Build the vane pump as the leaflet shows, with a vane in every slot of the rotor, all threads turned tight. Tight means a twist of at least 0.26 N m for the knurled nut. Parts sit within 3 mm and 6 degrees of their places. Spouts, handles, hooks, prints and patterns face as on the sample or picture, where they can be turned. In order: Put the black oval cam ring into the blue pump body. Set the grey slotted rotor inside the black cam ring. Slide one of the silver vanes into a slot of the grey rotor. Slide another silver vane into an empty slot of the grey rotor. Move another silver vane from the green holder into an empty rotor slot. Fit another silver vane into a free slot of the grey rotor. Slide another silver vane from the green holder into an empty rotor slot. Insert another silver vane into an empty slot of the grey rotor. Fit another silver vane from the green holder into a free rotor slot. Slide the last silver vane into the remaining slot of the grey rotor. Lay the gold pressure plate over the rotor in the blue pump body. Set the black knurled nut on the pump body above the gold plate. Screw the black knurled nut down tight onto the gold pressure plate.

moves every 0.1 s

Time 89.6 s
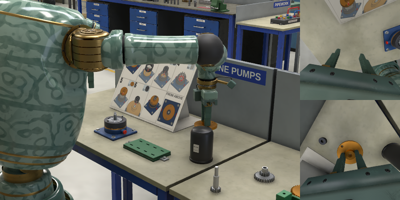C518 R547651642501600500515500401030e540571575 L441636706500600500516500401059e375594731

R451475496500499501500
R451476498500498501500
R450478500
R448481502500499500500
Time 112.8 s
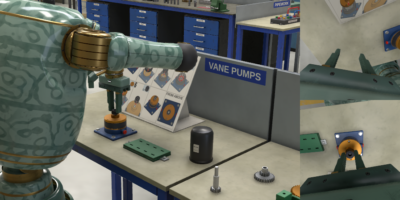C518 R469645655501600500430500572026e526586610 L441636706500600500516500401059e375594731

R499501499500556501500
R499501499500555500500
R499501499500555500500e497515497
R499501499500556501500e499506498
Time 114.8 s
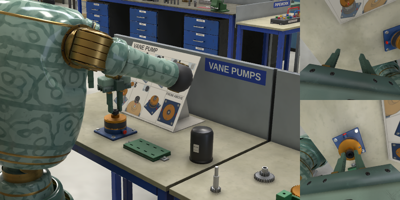C518 R469645655500600500581500558026e522600607 L441636706500600500516500401059e375594731

R499501500500452500500
R499501500500444500500
R500500499500444500500
R500499499500445500500
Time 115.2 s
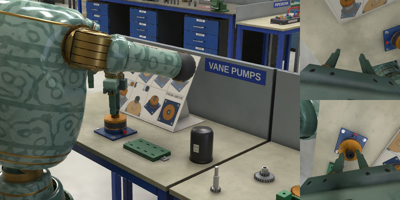C518 R469646655500600500512500599037e525592609 L441636706500600500516500401059e375594731

R499499500500445500500
R499499500500444500500
R500499499500444500500
R500499499500444500500
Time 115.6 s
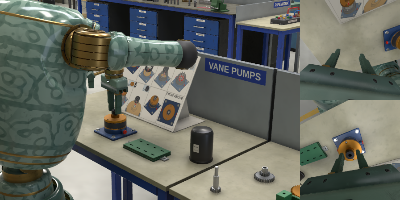C518 R469646655500600500434500575037e526583611 L441636706500600500516500401059e375594731

R500500500499445500500
R500500500499445500500
R500499500500444500500
R499499499500444500500
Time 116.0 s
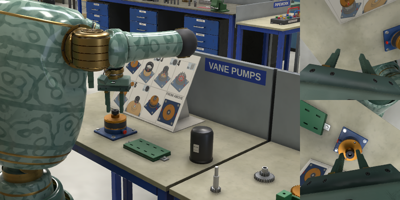C518 R469646655500600500400500502037e525575613 L441636706500600500516500401059e375594731

R499499499500445500500
R500499500500445500500
R500499500500444500500
R500499500500444500500
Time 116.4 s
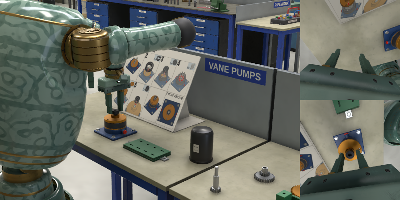C518 R469646655500600500432500427037e524567615 L441637706500600500516500401059e375594731

R500499500500444500500
R500499499499445500500
R500500499499444500500
R500499500500444500500
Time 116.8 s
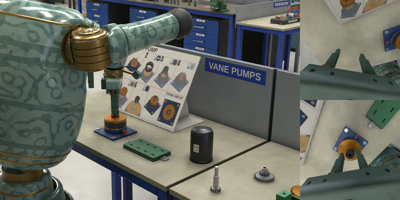C518 R469646655500600500508500400037e522560617 L441637706500600500516500401059e375594731

R500499500500445500500
R500499499500445500500
R499499500500444500500
R500500500500444500500
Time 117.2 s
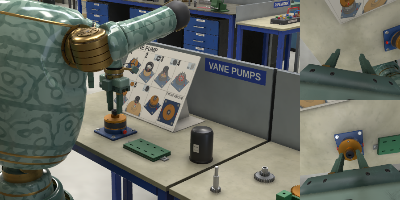C518 R469646655500600500579500439037e520555618 L441636706500600500516500401059e375594731

R500500500500444500500
R500499499500444499500
R499499499500448499500
R500499500500467500500
